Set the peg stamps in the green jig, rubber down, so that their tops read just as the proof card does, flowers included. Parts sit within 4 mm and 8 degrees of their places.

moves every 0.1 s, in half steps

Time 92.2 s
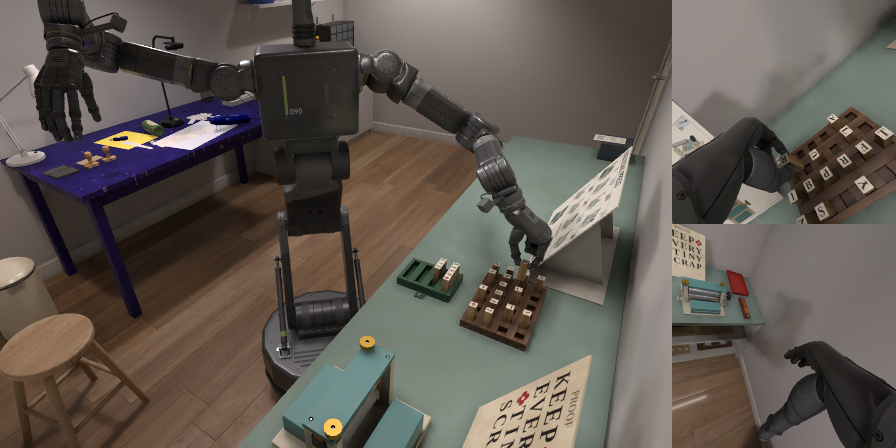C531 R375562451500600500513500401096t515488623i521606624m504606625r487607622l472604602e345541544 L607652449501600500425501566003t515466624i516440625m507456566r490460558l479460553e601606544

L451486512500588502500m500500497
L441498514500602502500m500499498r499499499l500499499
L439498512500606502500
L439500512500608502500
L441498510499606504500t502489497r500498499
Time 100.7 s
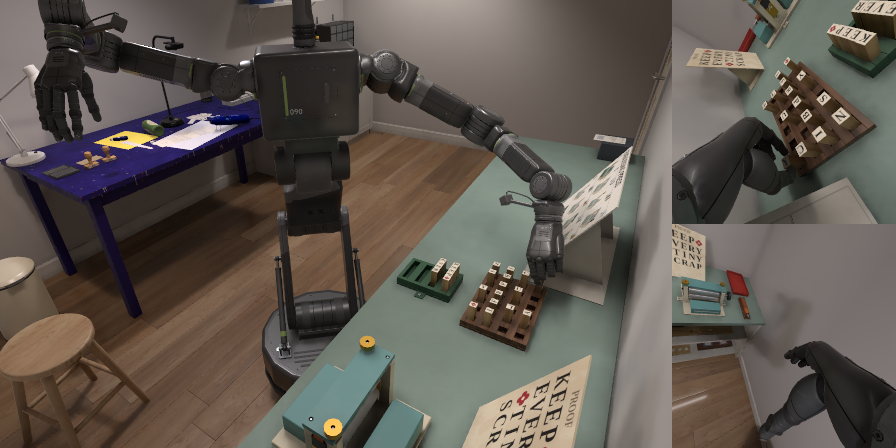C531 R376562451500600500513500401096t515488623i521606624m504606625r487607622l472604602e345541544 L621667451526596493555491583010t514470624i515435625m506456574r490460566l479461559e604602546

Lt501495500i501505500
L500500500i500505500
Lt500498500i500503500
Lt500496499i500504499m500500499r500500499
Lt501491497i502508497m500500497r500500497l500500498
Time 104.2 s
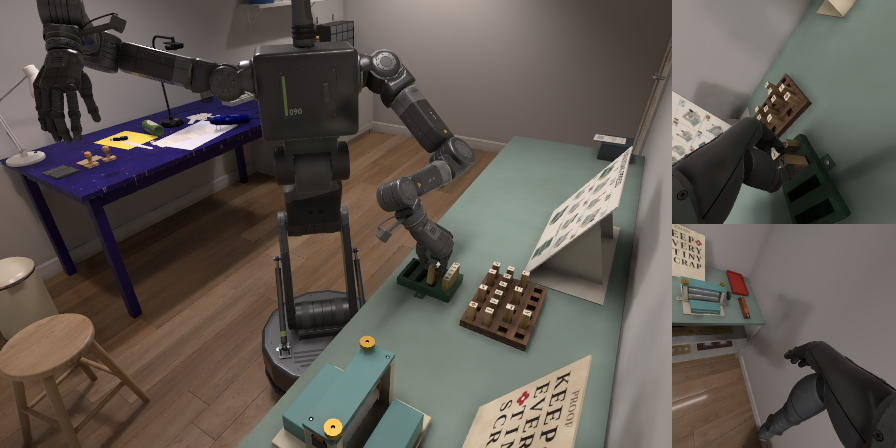C531 R375562451500600500513500401096t515488623i521606624m504606625r487607622l472604602e345541544 L555662458509596527417492555004t515466624i516440625m506455563r490457556l478458551e578617521

hold
L504502503498500498500
L505504505493500495500
L505508507493502493500
L503510505
L504510503498500500500
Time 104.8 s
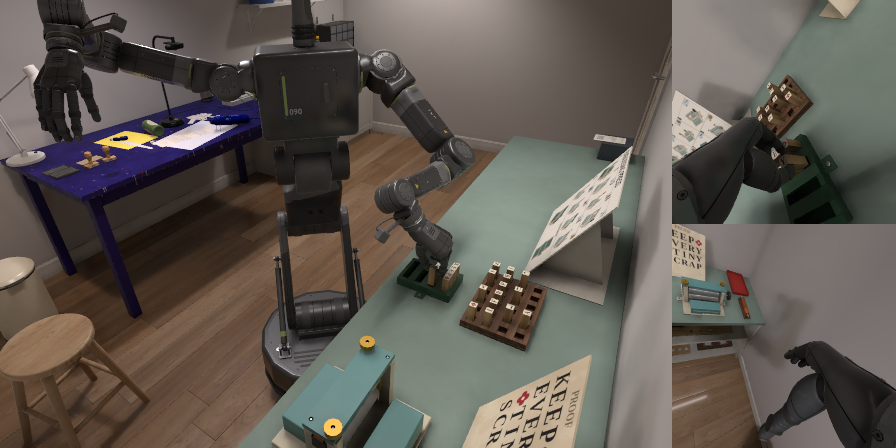C531 R375562451500600500513500401096t515488623i521606624m504606625r487607622l472604602e345541544 L556663458512596524417497556004t515466624i516440625m506455563r490457556l478458551e579618523

L502512502
L504512503
L502512502
L502510502498500498500
L500510502
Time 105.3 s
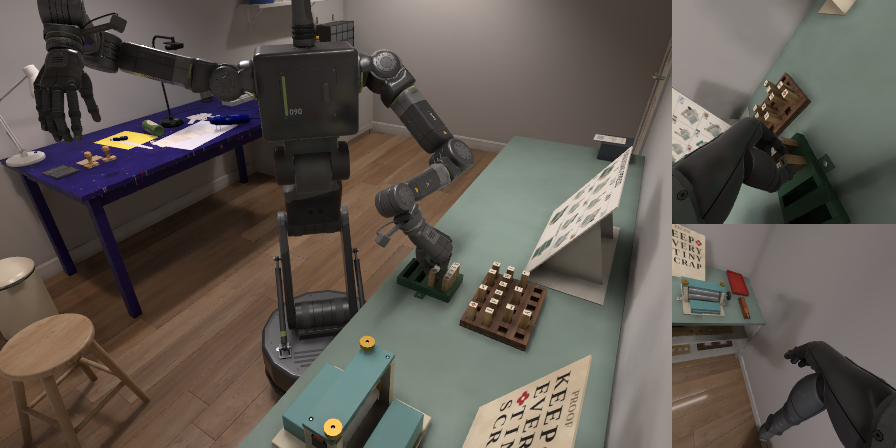C531 R375562451500600500513500401096t515488623i521606624m504606625r487607622l472604602e345541544 L556666458512596523417497556004t515466624i516440625m506455563r490457556l478458551e578619524

L500508502498500498500
L502506502498500498500
hold
hold
L502500500
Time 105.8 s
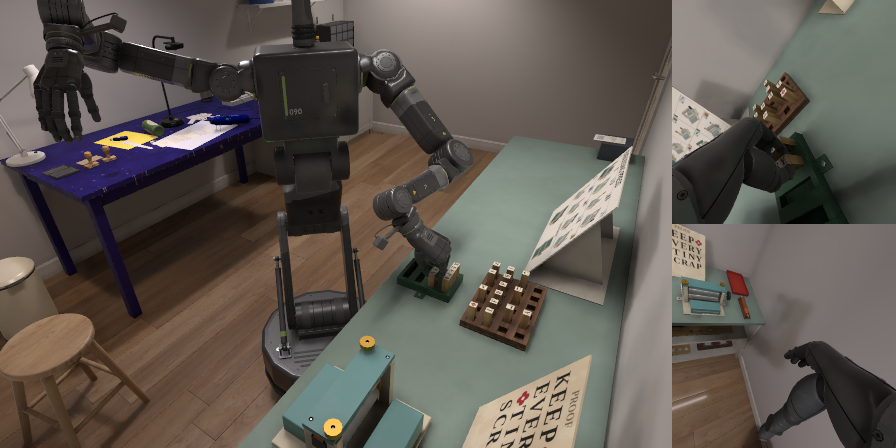C531 R375562451500600500513500401096t515488623i521606624m504606625r487607622l472604602e345541544 L556668459514596522417499556004t515466624i516440625m506455563r490457556l478458551e578619524

hold
hold
Lt501491498i502510497
Lt500497499i500504499
Lt500501500i500499500
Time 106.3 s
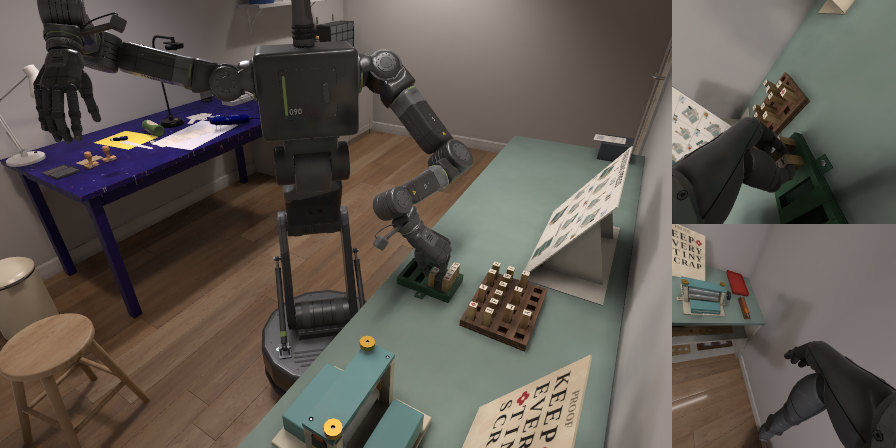C531 R375562451500600500513500401096t515488623i521606624m504606625r487607622l472604602e345541544 L556668459514596522417499556005t515467624i516439625m506455563r490457556l478458551e578619524

Lt500501500
Lt500501500i500498500
Lt500502500i499498500
hold
Lm500500501r500500501
L502496502i500499500m500499503r500503503l500500503
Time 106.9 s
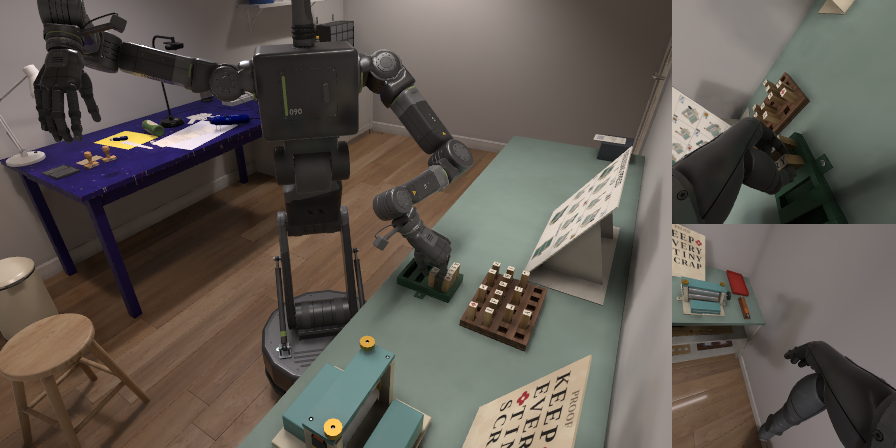C531 R375562451500600500513500401096t515488623i521606624m504606625r487607622l472604602e345541544 L556668459514596522417499556009t515469624i515437626m506455563r490458556l478458551e578619524

L502486500t500501500m500502507r500502506l500501503
L504472499m500502508r500501504l501502506
L513456482495500503500m500501505r500500503l500501503
L524450464491500507500m500499503r500500502l500500503
L546462433484502510500m500500502r500500502l500500502e519470485
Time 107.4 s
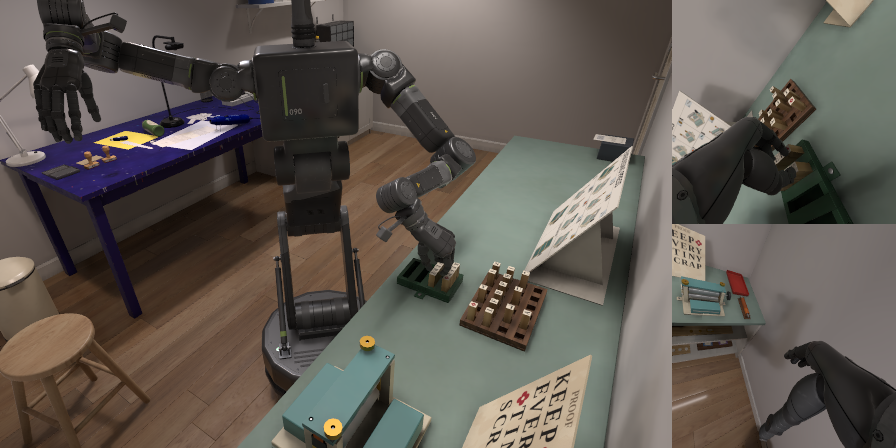C531 R375562451500600500513500401096t515488623i521606624m504606625r487607622l472604602e345541544 L558661455512597520417499556009t515470624i515436626m506456571r490460562l478460557e579617523

L562482407479502515500m500500502r500500502e517470485
L570500394475502516500m500500502r500500502
L565510399475500516500m500500502r500500502l501500501
L549514425480500511500r500500502
L530512456487500506500l500501501
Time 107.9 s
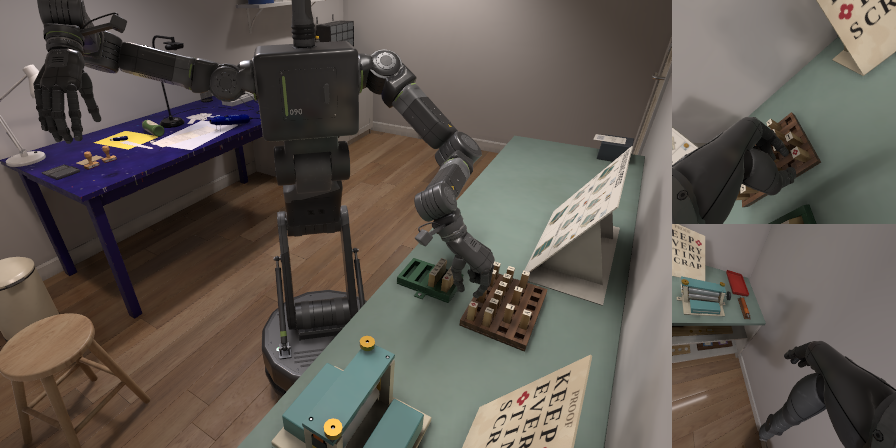C531 R375562451500600500513500401096t515488623i521606624m504606625r487607622l472604602e345541544 L572660432501600503417499556009t515470624i515436626m506456574r490460565l479460559e581612519

L513508482l500501501
hold
hold
hold
hold
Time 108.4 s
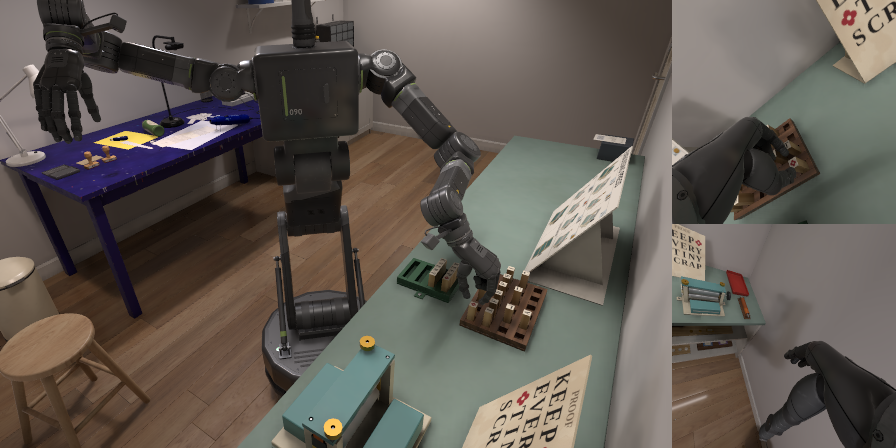C531 R375562451500600500513500401096t515488623i521606624m504606625r487607622l472604602e345541544 L573661430500600500417500557009t515470624i515436626m506456574r490460566l479461560e580612519

L500508500500502500500
L500516500
L500526500
L502528502
L502524502
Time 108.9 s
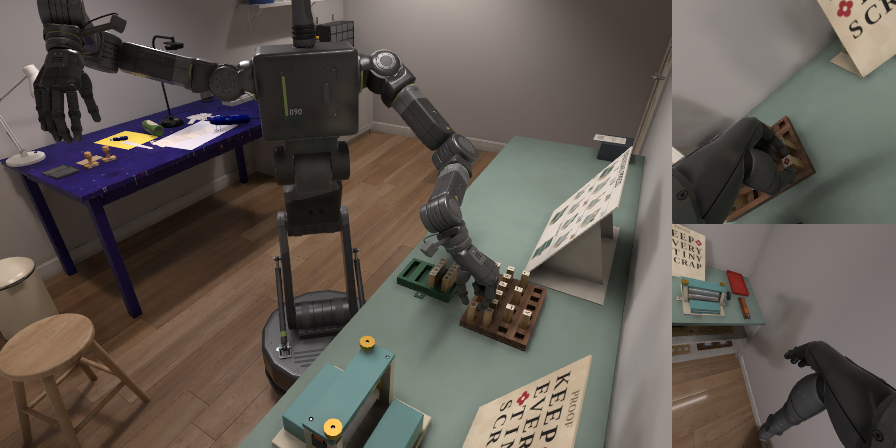C531 R375562451500600500513500401096t515488623i521606624m504606625r487607622l472604602e345541544 L573667429500600500418500557009t515470624i515436626m506456574r490460566l479461560e579614519

L502516502t500498500i500503500
Lt500496500i500506500
Lt500496500
Lt501496500i501506500
Lt501497499i501504498
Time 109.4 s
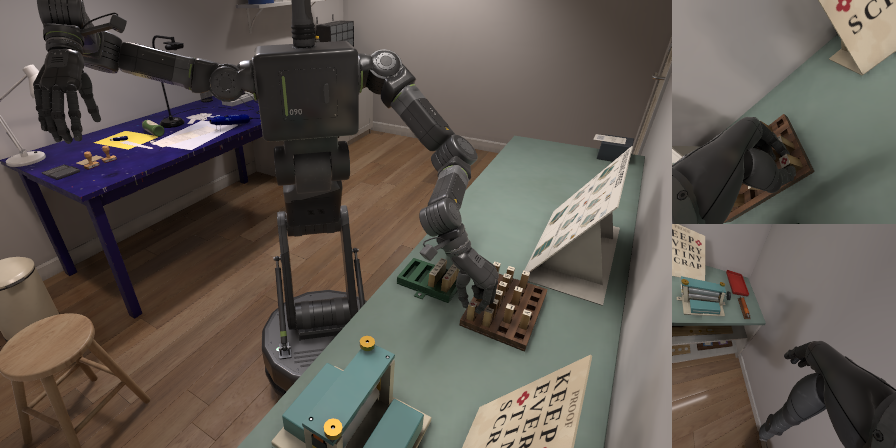C531 R375562451500600500513500401096t515488623i521606624m504606625r487607622l472604602e345541544 L573668429500600500418500557005t515468625i515440626m506456574r490460566l479461560e578614519

Lt501493498i501509497m500500498r500500498l500500498
Lt501488496i502512495m500500497r500500497l501500497
Lm500500497
Lt501487496i502512496m500500497r500500497l501499497
L502488502m500500497r500500497
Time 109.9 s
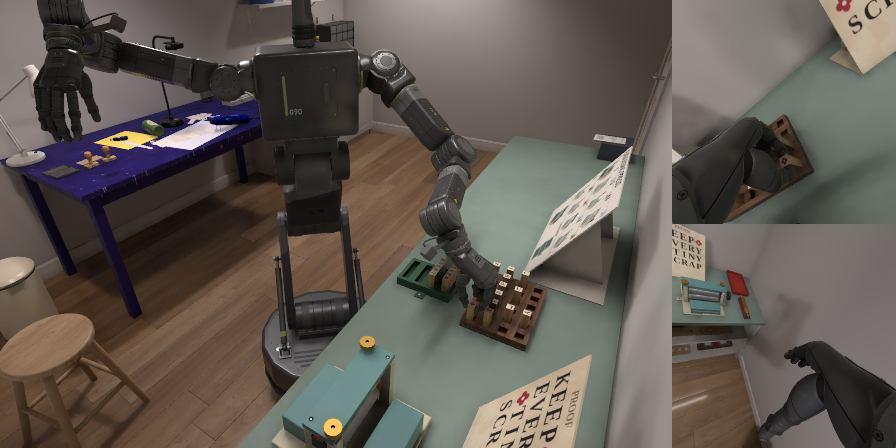C531 R375562451500600500513500401096t515488623i521606624m504606625r487607622l472604602e345541544 L573668429500600500418500557003t515467624i516441625m506456571r490460563l479461557e578614519

L502470502m500500497l500500498
L502440502m500500497r500500497l500500498e517478495
L501418506e523470496
L494422523m500500497r500499497l500499498
L484442548
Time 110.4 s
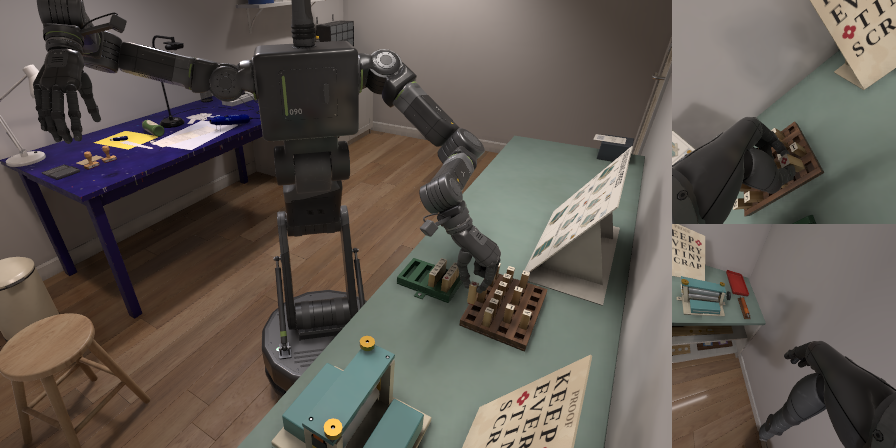C531 R375562451500600500513500401096t515488623i521606624m504606625r487607622l472604602e345541544 L572653432500600500418501557003t515467624i516441625m507456566r490460558l479460553e582610519

L470470582m500500497l500499498
L460488607502500500500
L454500620m500499498r500499499l500499499e533518560
L453500624e529514558
L453502622e523514555
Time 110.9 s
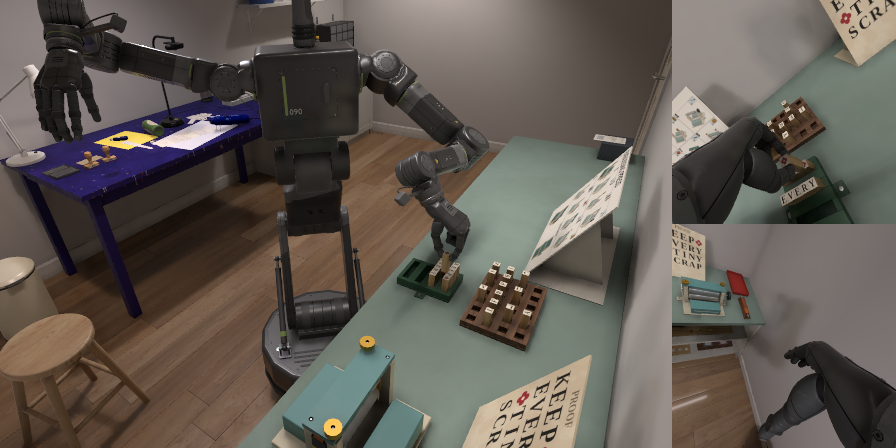C531 R375562451500600500513500401096t515488623i521606624m504606625r487607622l472604602e345541544 L561650458501600500418501557004t515467624i516441625m507455563r490458557l478458551e590613532

L459504613504500501500m500500499r499499499e516514547
L470516584e508514536
L483530556e502512527
L496546534
L508552524
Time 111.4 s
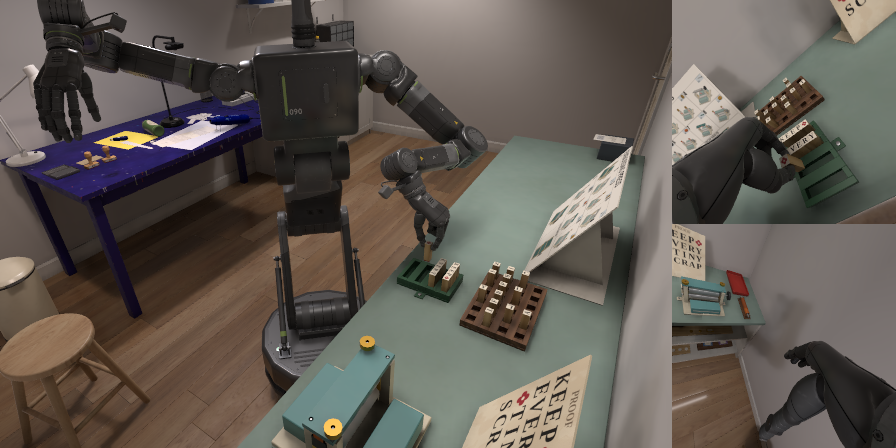C531 R375562451500600500513500401096t515488623i521606624m504606625r487607622l472604602e345541544 L556657475501600501418500557004t515467624i516441625m507455563r490458556l478458551e593616541

L511544516
L510528512
hold
hold
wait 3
L502500498
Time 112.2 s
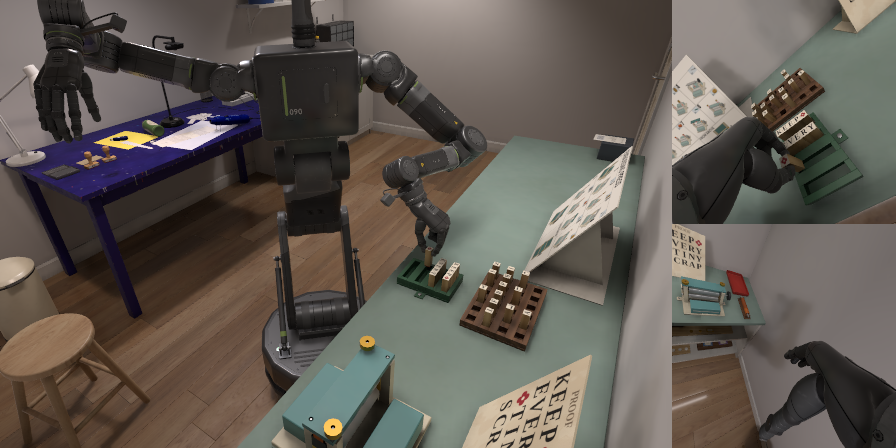C531 R375562451500600500513500401096t515488623i521606624m504606625r487607622l472604602e345541544 L557662476501600501418500557004t515467624i516441625m507455563r490458556l478458551e594617545

hold
L502500498
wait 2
L502502500500498500500
L504504501502496500500
L504508501502494500500
L504510501
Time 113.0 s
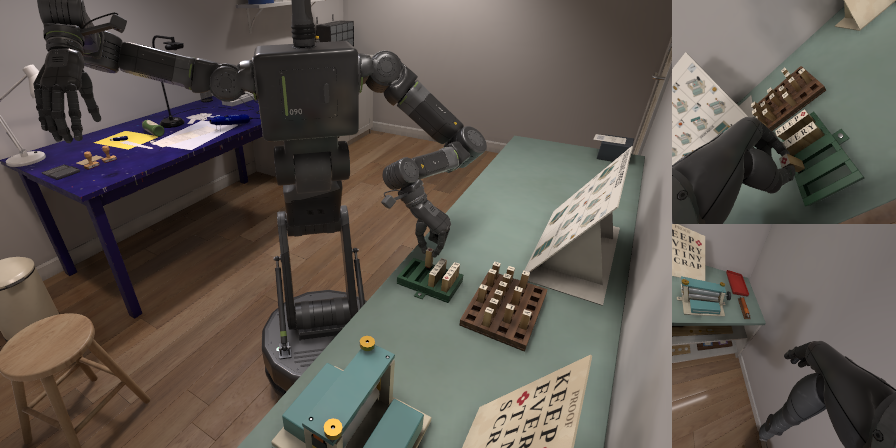C531 R375562451500600500513500401096t515488623i521606624m504606625r487607622l472604602e345541544 L558663476500600502417499555004t515467624i516441625m507455563r490458556l478458551e593618545

L504512501
L504512503
L504512503
L504512503
L502512502
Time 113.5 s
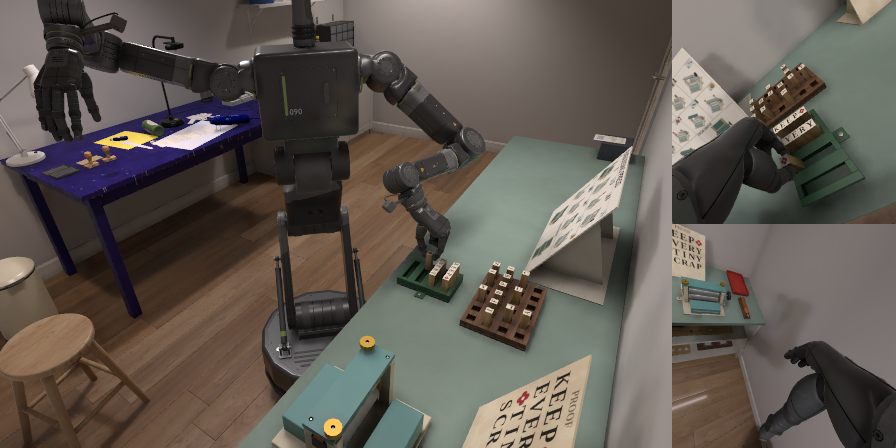C531 R375562451500600500513500401096t515488623i521606624m504606625r487607622l472604602e345541544 L558666477500600502416499555004t515467624i516441625m507455563r490458556l478458551e593618546

L499512504498500498500
L500508502
L502506500498500498500
L502504500
hold
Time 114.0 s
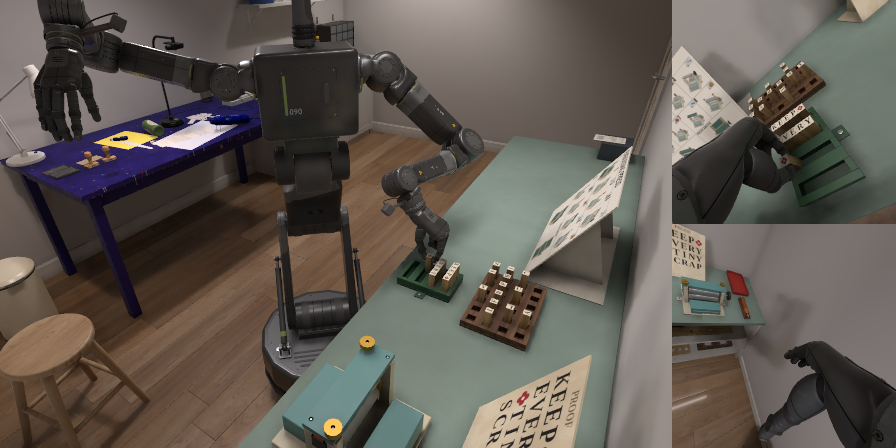C531 R375562451500600500513500401096t515488623i521606624m504606625r487607622l472604602e345541544 L558668477502600501416501555004t515467624i516441625m507455563r490458556l478458551e592619546

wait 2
Lt501494498i501506498
Lt501500500i500501500
Lt500501500i500499500
Lt500501500i500498500
Lt500502500i500498500
